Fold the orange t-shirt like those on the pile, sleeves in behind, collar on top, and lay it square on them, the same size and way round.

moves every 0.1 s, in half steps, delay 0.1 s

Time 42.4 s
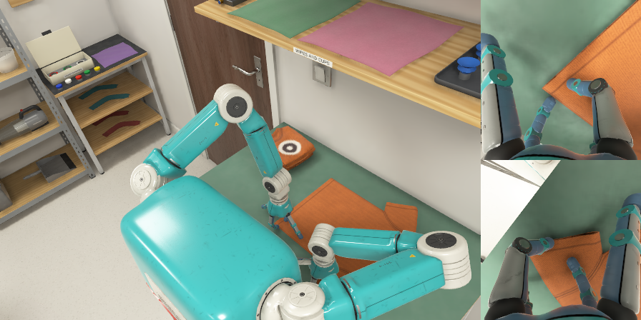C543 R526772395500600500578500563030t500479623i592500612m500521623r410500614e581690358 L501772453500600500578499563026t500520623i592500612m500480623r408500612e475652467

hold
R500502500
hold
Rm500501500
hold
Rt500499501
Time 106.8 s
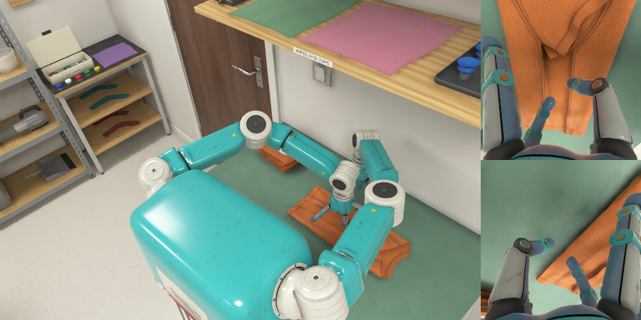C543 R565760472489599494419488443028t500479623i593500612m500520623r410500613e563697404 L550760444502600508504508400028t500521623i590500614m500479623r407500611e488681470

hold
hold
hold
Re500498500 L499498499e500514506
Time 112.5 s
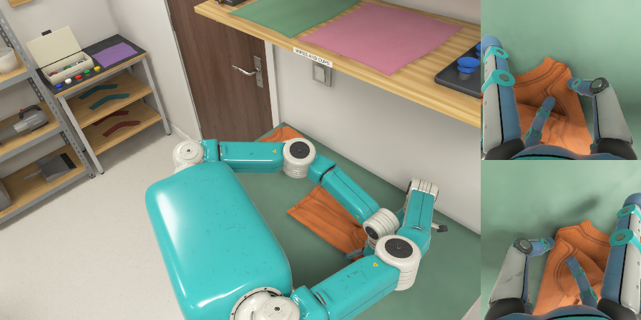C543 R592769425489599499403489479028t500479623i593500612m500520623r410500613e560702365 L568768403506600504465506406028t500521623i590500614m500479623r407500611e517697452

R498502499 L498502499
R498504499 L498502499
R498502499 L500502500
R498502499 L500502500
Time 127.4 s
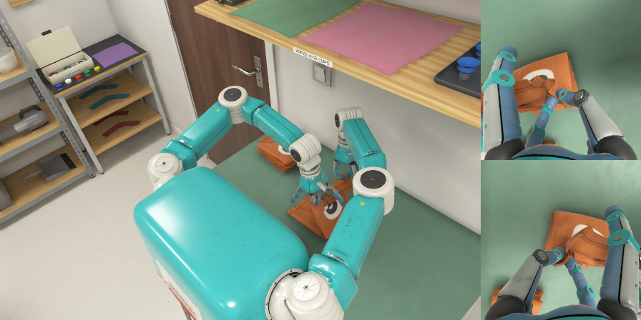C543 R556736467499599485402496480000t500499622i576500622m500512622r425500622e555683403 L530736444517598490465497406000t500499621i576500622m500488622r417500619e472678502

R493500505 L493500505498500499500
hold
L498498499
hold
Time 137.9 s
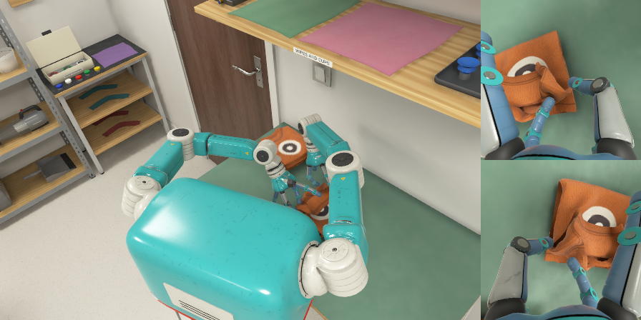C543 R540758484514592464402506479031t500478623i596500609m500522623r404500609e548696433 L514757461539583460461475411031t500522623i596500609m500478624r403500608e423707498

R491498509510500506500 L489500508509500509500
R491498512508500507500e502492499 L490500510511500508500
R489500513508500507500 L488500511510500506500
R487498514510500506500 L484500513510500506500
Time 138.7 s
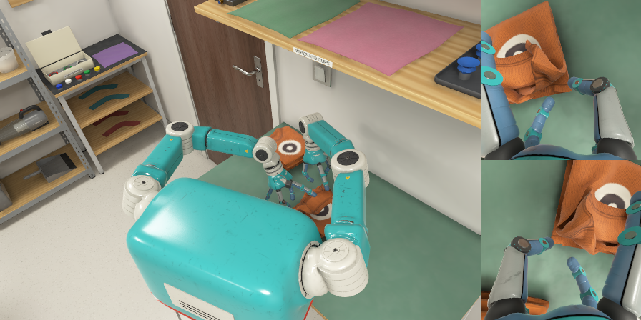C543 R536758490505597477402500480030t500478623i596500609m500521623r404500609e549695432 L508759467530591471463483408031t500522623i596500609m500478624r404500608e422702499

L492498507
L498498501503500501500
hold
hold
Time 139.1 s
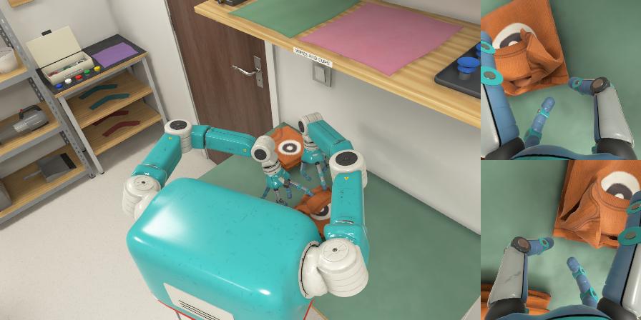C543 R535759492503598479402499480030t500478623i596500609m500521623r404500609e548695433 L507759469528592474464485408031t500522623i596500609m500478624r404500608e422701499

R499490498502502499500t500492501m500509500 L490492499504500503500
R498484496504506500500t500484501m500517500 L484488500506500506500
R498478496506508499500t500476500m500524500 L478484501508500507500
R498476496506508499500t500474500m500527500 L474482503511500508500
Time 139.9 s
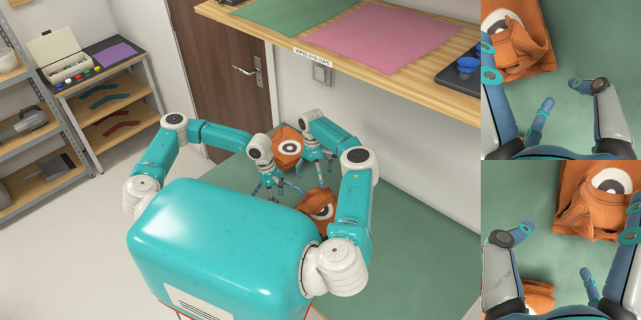C543 R534752491502599486401501489094t500446623i596500609m500553623r404500609e558690430 L498754470520597486465493407031t500522623i596500609m500478624r404500608e419692500

R497470490509512500500 L455486506515500510500
R499472489509512500500 L453490505512500509500
R499476489511512499500 L451492506509500509500
R500480487511514499500 L451492506507500505500
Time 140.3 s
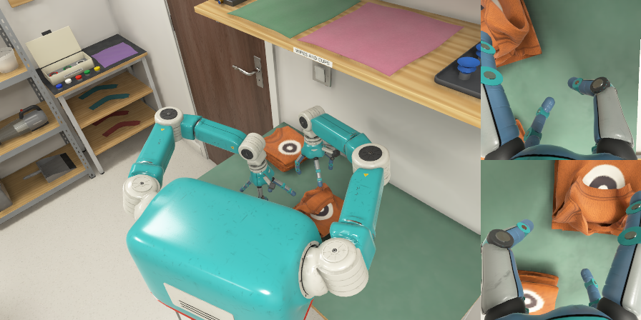C543 R534747489502600492400502497095t500446623i596500609m500554623r404500609e562687428 L490752472513599495465500406031t500522623i596500609m500478624r404500608e416689501

R499484485511518503500e534486479 L451494506506500503500
R499486482510522510500e539492476 L451496506505500504500
R502488478509524513500e544498472 L449496507506500506500
R504490475510524515500e548498467 L449496507506500506500e461482499
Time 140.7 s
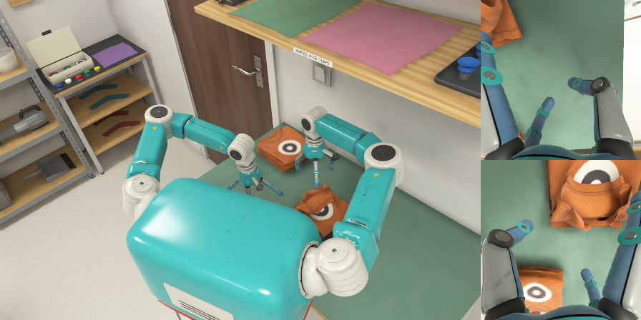C543 R534743486497600501401497512095t500446623i596500609m500554623r404500609e572684422 L478751474509600500465503406031t500522623i596500609m500478624r404500608e406685502

R504490470512524514500 L453496505505500504500
R503490469512526514500 L455494506505500504500
R504492466510526515500 L455496506505500504500
R506492465510526515500 L458496507506500503500
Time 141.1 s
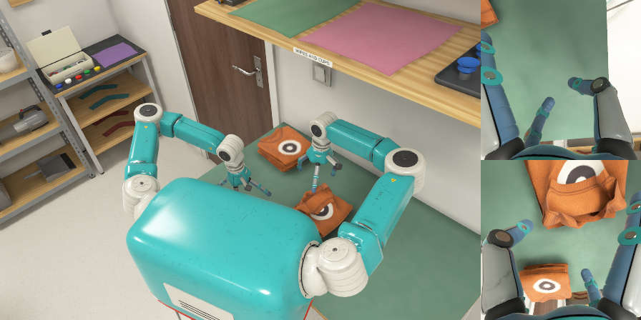C543 R535742480488599511406485530095t500446623i596500609m500554623r404500609e583684413 L468751476506600504465506407031t500522623i596500609m500478624r404500608e398682501

R505492468512526514500 L463498504505500504500
R503494469512526514500 L467498502504500503500
R503496471512524514500 L472496504504500503500
R502496474510524515500 L479496503
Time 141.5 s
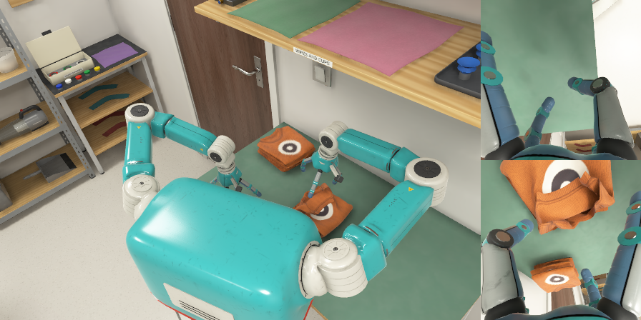C543 R536741474481595523415472546095t500446623i596500609m500554623r404500609e591685404 L460751477504600507464508407031t500522623i596500609m500478624r404500608e392681500

R501498477509520513500 L488496500
R500502479508516511500
R499506482507512512500
R499510485506510511500 L500498500
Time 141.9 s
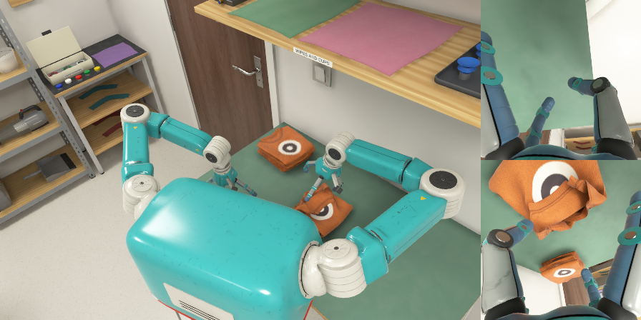C543 R536741470476592533426461554095t500446623i596500609m500554623r404500609e596688397 L458750477503600508464509407031t500522623i596500609m500478624r404500608e391681500

R500514487505510509500
R498516488505508509500
R498520488506508511500
R498522488505508509500
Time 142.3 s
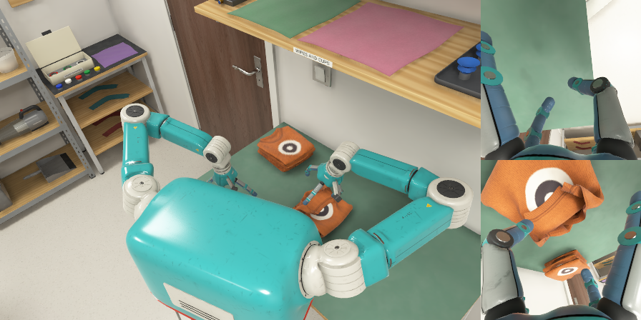C543 R535745467472588538432454557095t500446623i596500609m500554623r404500609e598692392 L458751477503600508464509407031t500522623i596500609m500478624r404500608e391681500

R498522488504508507500
R497524490504506507500
R498522492504506507500
R498520492504506507500
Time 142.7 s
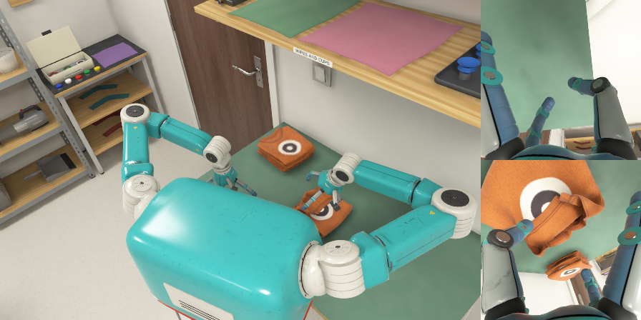C543 R535750465469585542439448560095t500446623i596500609m500554623r404500609e600696389 L458751477503600508464509407031t500522623i596500609m500478624r404500608e391681500

R498520492504506507500
R498518492503504505500
R497516495503504505500
R498512496502504504500
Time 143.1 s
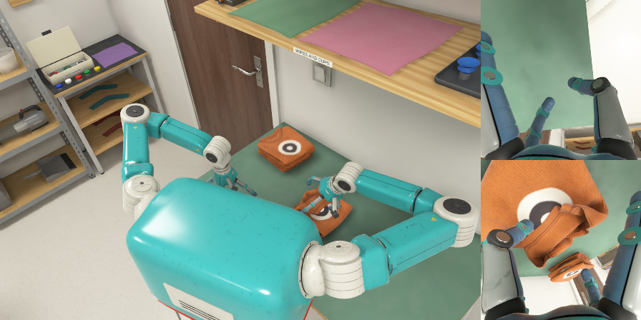C543 R535755464467583545443444561095t500446623i596500609m500554623r404500609e600700386 L458751477503600508464509407031t500522623i596500609m500478624r404500608e391681500

hold
R499500498
hold
hold
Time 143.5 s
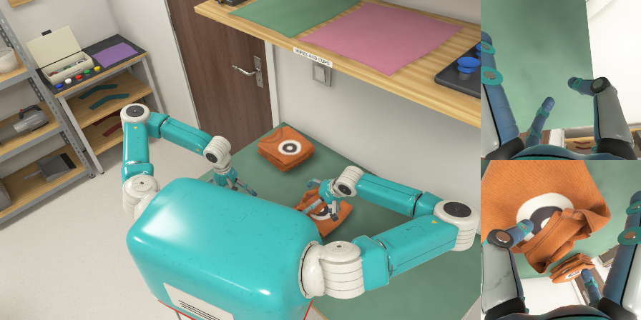C543 R535756464466582546445443561095t500446623i596500609m500554623r404500609e600701386 L458751477503600508464509407031t500522623i596500609m500478624r404500608e391681500

R499502498503500501500
R497506499504500503500
R497506499504500503500e501502497
R496504502504500503500
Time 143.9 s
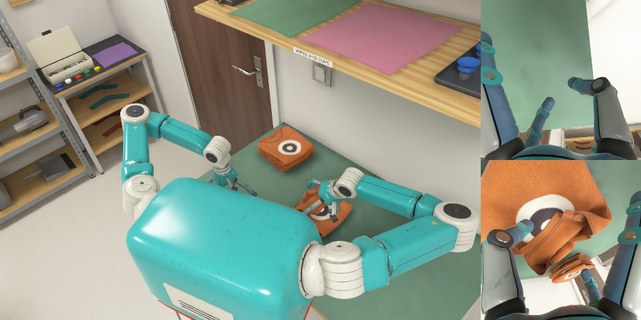C543 R534758464465581548446441560095t500446623i596500609m500554623r404500609e600702385 L458751477503600508464509407031t500522623i596500609m500478624r404500608e391681500

R495502503504500503500
R494502501504500503500
R495500503
R493498504503500501500
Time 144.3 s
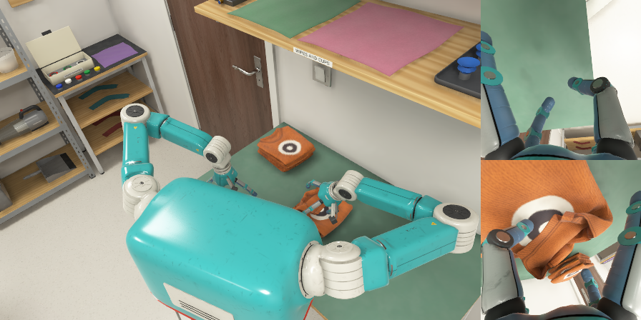C543 R533759465464579550447439559095t500446623i596500609m500554623r404500609e600703385 L458751477503600508464509407031t500522623i596500609m500478624r404500608e391681500

R492498507503500501500
R492498507504500503500
R491498509
R491496509
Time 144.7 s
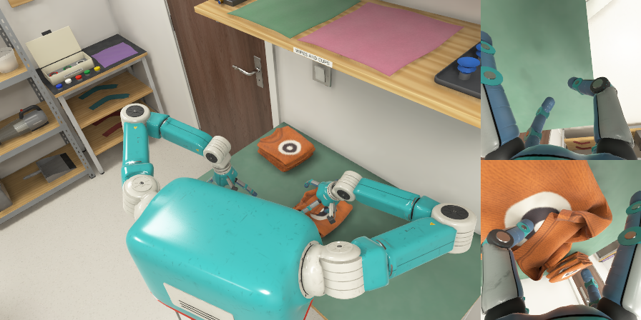C543 R532759466463578551447437557095t500446623i596500609m500554623r404500609e599705387 L458751477503600508464509407031t500522623i596500609m500478624r404500608e391681500

R490496510503500501500
R489496508
R489496508
R491494509501500502500
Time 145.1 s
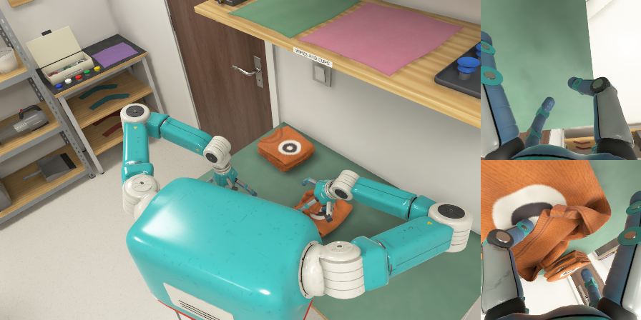C543 R530758469463577552448436557095t500446623i596500609m500554623r404500609e598706389 L458751477503600508464509407031t500522623i596500609m500478624r404500608e391681500

R493492508
R492492507
R490490508
R492488507
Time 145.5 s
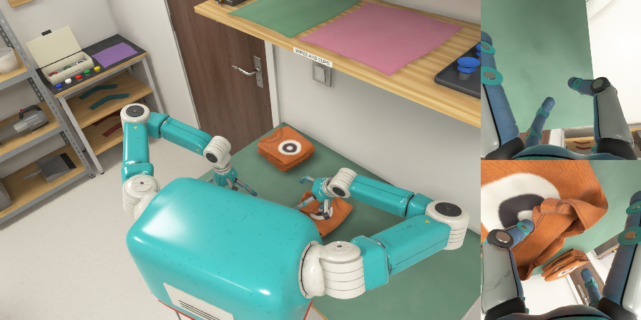C543 R528758471462576552448436556095t500446623i596500609m500554623r404500609e597706391 L458751477503600508464509407031t500522623i596500609m500478624r404500608e391681500

hold
hold
R499498498
hold
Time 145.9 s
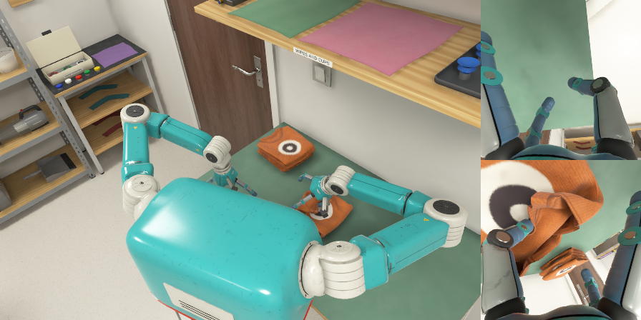C543 R528756472462576552448436556095t500446623i596500609m500554623r404500609e597705391 L458751477503600508464509407031t500522623i596500609m500478624r404500608e391681500

R497496499
R495490503
R492484507
R491482509
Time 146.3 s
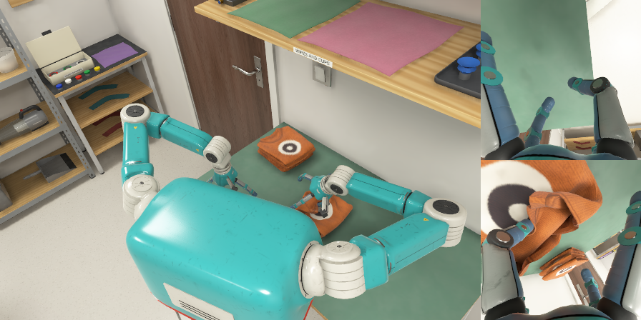C543 R527755472462576552448436556095t500446623i596500609m500554623r404500609e597705392 L458751477503600508464509407031t500522623i596500609m500478624r404500608e391681500

R490482510
R490484510
R490486510499500498500
R490486510
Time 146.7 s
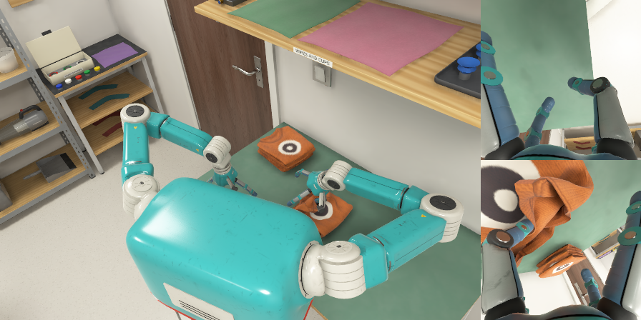C543 R525753474462576552448436557095t500446623i596500609m500554623r404500609e595704396 L458751477503600508464509407031t500522623i596500609m500478624r404500608e391681500

R488488511
R486488512
R486490512
R487490514
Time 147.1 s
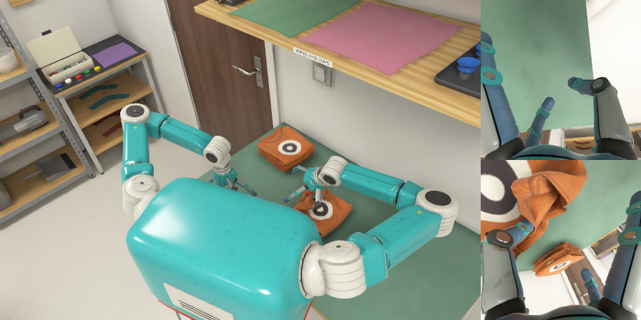C543 R523751477462577552448436557095t500446623i596500609m500554623r404500609e594703398 L458751477503600508464509407031t500522623i596500609m500478624r404500608e391681500

R487492514
R487494514
R486496512
R488498511499500498500
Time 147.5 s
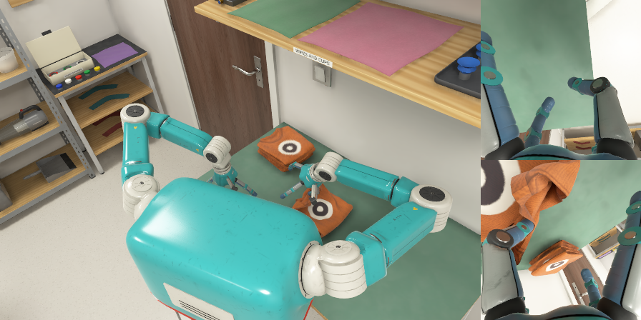C543 R520750480462577552448436557095t500446623i596500609m500554623r404500609e591703402 L458751477503600508464509407031t500522623i596500609m500478624r404500608e391681500

R486500512
R486502512499500498500
R487504514
R487504514497500499500
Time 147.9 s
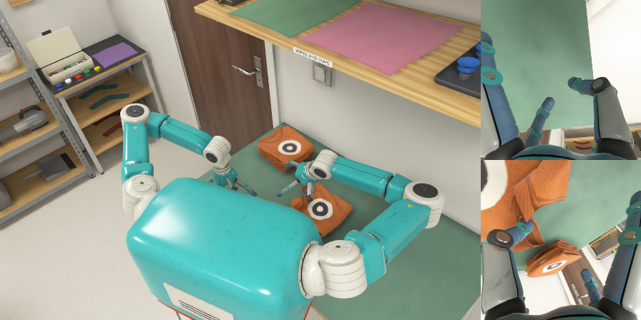C543 R517750483463578551447437557095t500446623i596500609m500554623r404500609e588704406 L458751477503600508464509407031t500522623i596500609m500478624r404500608e391681500

R486504512
R488504511499500498500
R488506511498500496500
R488506511
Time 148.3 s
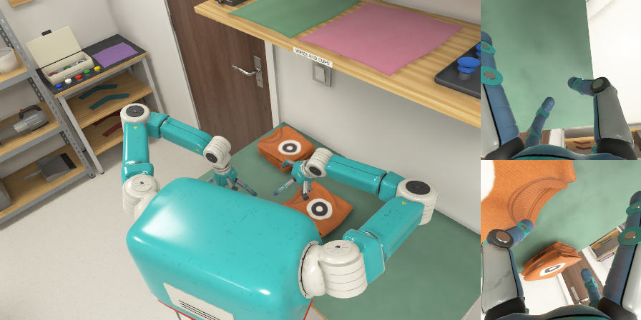C543 R514752486464579550447439558095t500446623i596500609m500554623r404500609e584704410 L458751477503600508464509407031t500522623i596500609m500478624r404500608e391681500

R488506511496500497500
R488508511
R490508510499500498500
R491504505499500498500
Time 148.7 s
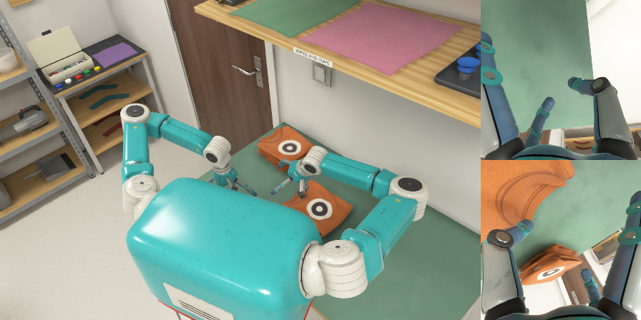C543 R512754489465580548446441560095t500446623i596500609m500554623r404500609e581705413 L458751477503600508464509407031t500522623i596500609m500478624r404500608e391681500

hold
hold
hold
R506492494498500501500t500509500m500492500
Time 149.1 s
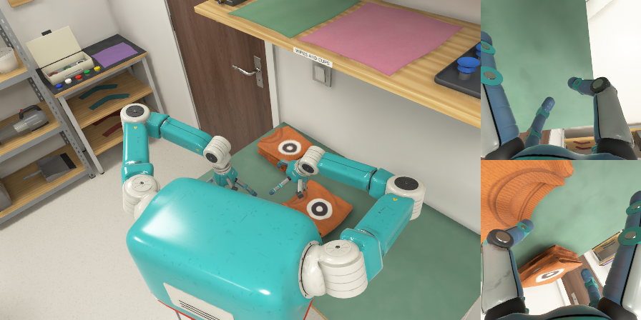C543 R511755490466581548445442560095t500446623i596500609m500554623r404500609e581705413 L458751477503600508464509407031t500522623i596500609m500478624r404500608e391681500

R512486489t500513500m500488500
R515482485499502503500m500488500
R516482480497502504500m500488500e519486485
R520482478497504504500t500503500m500488500
